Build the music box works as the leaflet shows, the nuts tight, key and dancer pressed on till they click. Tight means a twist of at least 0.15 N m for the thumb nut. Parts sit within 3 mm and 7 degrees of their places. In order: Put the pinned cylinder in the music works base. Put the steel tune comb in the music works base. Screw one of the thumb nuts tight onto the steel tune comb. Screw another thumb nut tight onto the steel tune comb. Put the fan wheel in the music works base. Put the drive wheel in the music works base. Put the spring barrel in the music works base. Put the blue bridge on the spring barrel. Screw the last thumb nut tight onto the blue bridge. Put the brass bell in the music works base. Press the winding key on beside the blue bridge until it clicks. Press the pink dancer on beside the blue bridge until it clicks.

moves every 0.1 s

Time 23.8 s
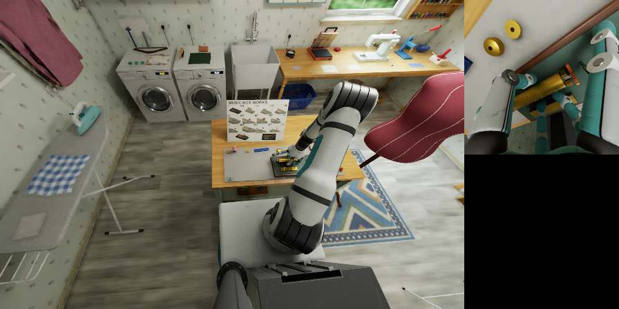C558 R597720378492600500507500400039t500473647i608465633m516522647r484522647l392465633e581570335

hold
Rl498499498
R501501501i501499499
R501496501
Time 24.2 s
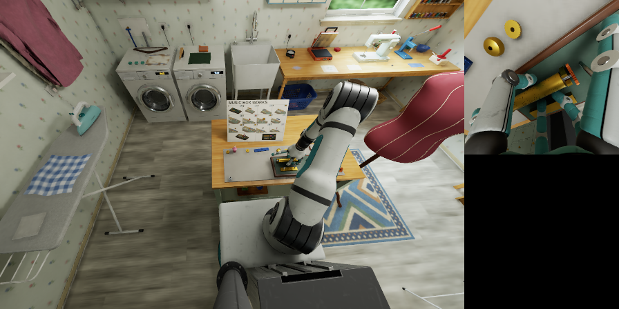C558 R597720378492600500507500400039t500472647i612464629m516522647r484522647l388463629e581570335

R502489502t500499500m501501500r499501500l499500500
R507481503t500496500m503504500r497504500
R515477504t500492500m505507500r495507500
R527481506500500499500t500490500m506509500r494509500
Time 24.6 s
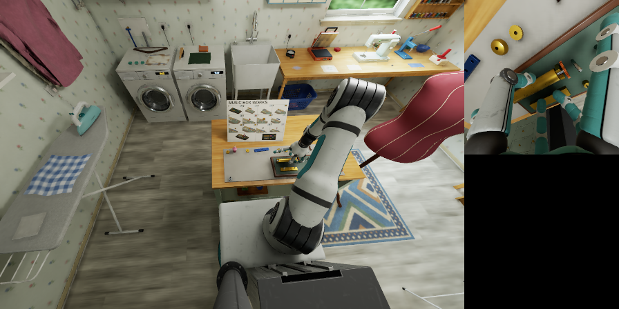C558 R600712378492600500507500400046t500469647i613463629m518525647r482525647l387463629e581565331

R538489509t500489500m507509500r493509500
R544495511500500499500t500489500m507510500r493510500
R544498511500500498500t500488500m507510500r493510500
R544499510t500488500m507510500r493510500
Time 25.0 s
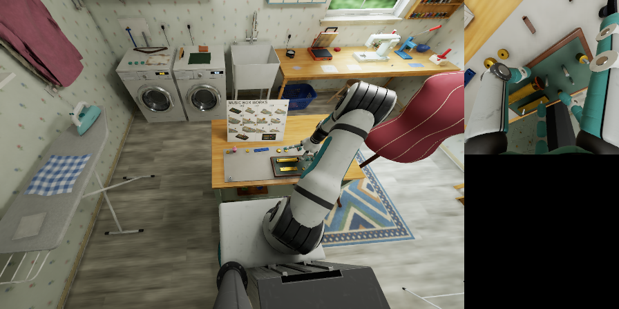C558 R617708382494600500507501400073t500455647i613463629m526536647r474536647l387463629e588568329

R544500510500499498500t500488500m507510500r493510500
R544501510t500489500m507510500r493510500
R544502510500498498500t500489500m507510500r493510500
R544503510500498498500t500489500m507510500r493510500
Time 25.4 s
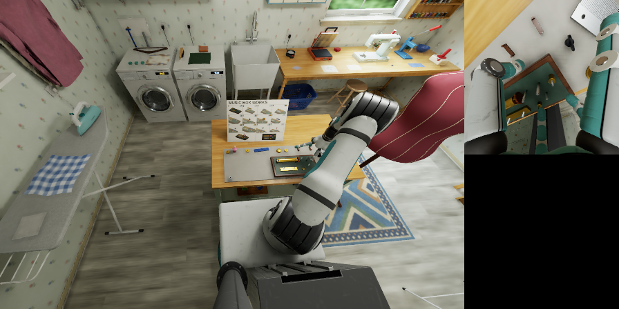C558 R635708386496600500509500400101t500441647i613463629m534547647r466547647l387463629e595576329

R544504510500498498500t500489500m507510500r493510500
R544505511500498498500t500490500m506508500r494508500
R544507511500498498500t500494499
R543511510500497498500
